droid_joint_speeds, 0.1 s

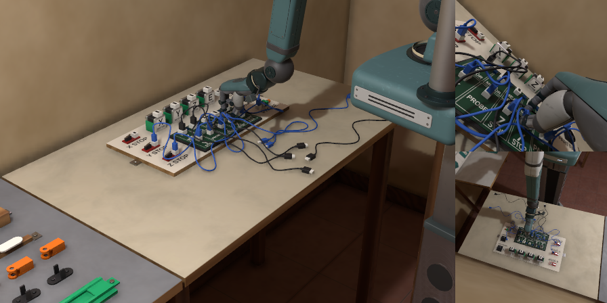R joints -9 66 106 -42 -1, 624 101 51, 23 3 -97, 96 16 24, 1, tips 14 35 125, 16 57 126, 7 44 65. Torso joints 836. Base. Camera -654 1175 867, 67 -56 -49, -64 -76 -1

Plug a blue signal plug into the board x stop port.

[0.03, 0.05, -0.15, 0.10, -0.02, 1.00, 0.000, 0.000, 0.000, 0.000, 0.000, 0.000, 0.000, 0.000, 0.000, 0.000, 0.000, 0.000, 0.00]
